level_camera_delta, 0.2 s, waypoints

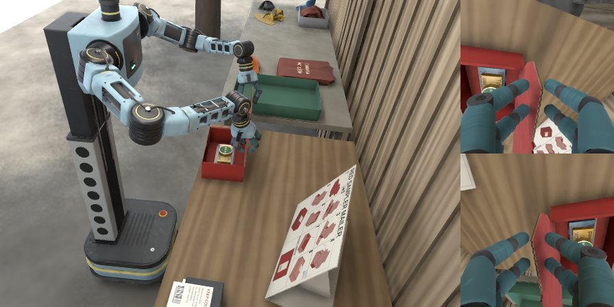R 108 776 1024, 24 94 25, -94 16 30, 18, tips 19 -17 131, 19 17 131, -19 17 131, -19 -17 131. L 134 776 1355, 20 94 -28, 98 -17 15, 17, tips 19 16 131, 19 -17 131, -19 -18 131, -19 17 131. Base. Camera 1770, 4 62 78, 100 -6 0

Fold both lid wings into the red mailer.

R499501500500500500490t500506500i500495500m500495500r500505500 L499502500500500500490t500494500i500505500m500505500r500495500 B500500500
